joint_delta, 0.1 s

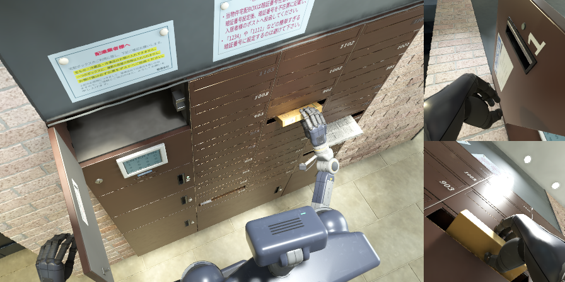R joints 61 18 -22 94 -44 45 67, 525 -403 1116, 99 6 8, -9 13 99, 35, tips 16 27 125, 20 78 125, 4 76 125, -13 75 122, -28 76 109. L joints 82 64 5 81 117 -86 -18, 310 500 1321, 79 -57 -24, -31 -4 -95, 11, tips 15 -34 124, 21 -60 125, 4 -60 125, -12 -61 122, -28 -63 109. Torso joints 535. Camera -76 269 2338, 45 -21 -87, -40 -92 2

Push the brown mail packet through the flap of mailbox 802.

R501500500508498495506519t499486499i500508500m500506500r500507500l500507500 L500500500500500500500501t500500500i500500500m500500500r500500500l500500500
